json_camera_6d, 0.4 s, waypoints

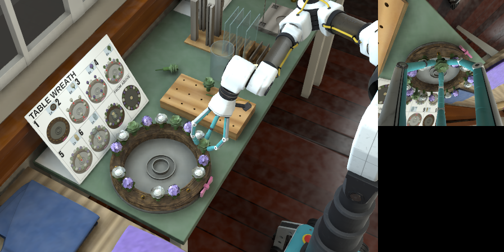R 50 53 1659, -32 72 62, -31 53 -79, 34, tips 0 -22 198, 21 13 199, -20 12 199. Base. Camera 2229, -1 -62 -78
{"arm": {"position": [0.050, 0.053, 1.659], "rotation": [0.894, 0.444, -0.056, -0.314, 0.532, -0.786], "gripper": 0.034, "thumb": [0.000, -0.022, 0.198], "index": [0.021, 0.013, 0.199], "middle": [-0.020, 0.012, 0.199]}, "base": [0.000, 0.000, 0.000]}

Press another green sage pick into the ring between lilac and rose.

{"arm": {"position": [0.050, 0.060, 1.669], "rotation": [0.895, 0.443, -0.057, -0.315, 0.533, -0.785], "gripper": 0.019, "thumb": [0.000, 0.000, 0.191], "index": [-0.008, -0.006, 0.186], "middle": [0.010, -0.005, 0.187]}, "base": [0.000, 0.000, 0.000]}
